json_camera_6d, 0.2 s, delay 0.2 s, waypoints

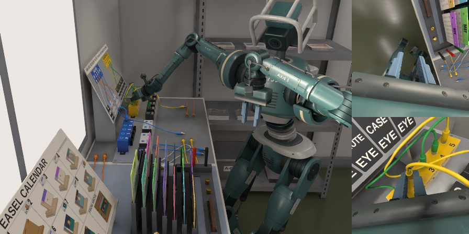R -239 -104 1975, -63 30 72, 65 -29 70, 14. L 249 13 1165, -2 91 41, -80 -26 54, 32. Base. Camera 807, 2 -91 -41
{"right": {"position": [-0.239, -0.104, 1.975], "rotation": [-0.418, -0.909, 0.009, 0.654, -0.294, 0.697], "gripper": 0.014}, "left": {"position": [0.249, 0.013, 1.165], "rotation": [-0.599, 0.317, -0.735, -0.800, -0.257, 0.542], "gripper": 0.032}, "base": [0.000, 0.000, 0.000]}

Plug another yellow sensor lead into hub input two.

{"right": {"position": [-0.239, -0.102, 1.975], "rotation": [-0.439, -0.898, 0.031, 0.652, -0.295, 0.699], "gripper": 0.007}, "left": {"position": [0.247, 0.011, 1.166], "rotation": [-0.599, 0.317, -0.735, -0.800, -0.253, 0.543], "gripper": 0.032}, "base": [0.000, 0.000, 0.000]}
